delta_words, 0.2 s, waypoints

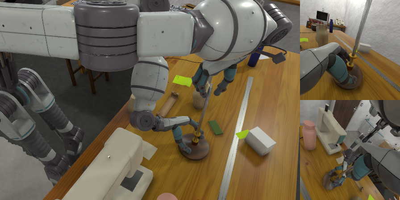R 215 490 543, 1 100 2, -100 1 -4, 22, tips 21 37 153, 30 79 154, 6 80 155. L 207 785 546, 61 68 -41, -66 15 -73, 64, tips 22 -15 153, 30 -100 155, 6 -100 155. Base. Camera 1602, 2 70 71, 100 -3 0

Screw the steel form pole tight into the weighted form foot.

R right 1 tipnear 1 ccw 13 tipleft 1 open 1t500500500i500501500m500500500 L left 2 down 8 near 1 tipaway 0 open 3t491504500i500500500m499504500 B500500500
